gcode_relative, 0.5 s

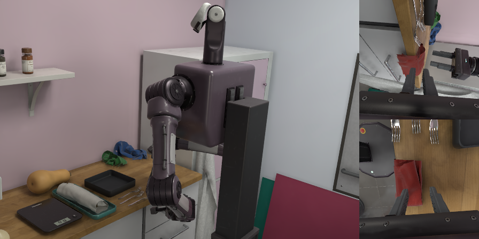R 385 -137 938, 3 6 -100, 100 3 4, 42. L 251 -25 912, 80 -57 -21, 17 -12 98, 14. Base. Camera -739 1156 1708, 60 -75 -27, -77 -64 6

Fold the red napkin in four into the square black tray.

T1 G91 G1 X-3.2 Y-0.2 Z-1.5 A-0.1 B0.7 C-1.4 S42.2
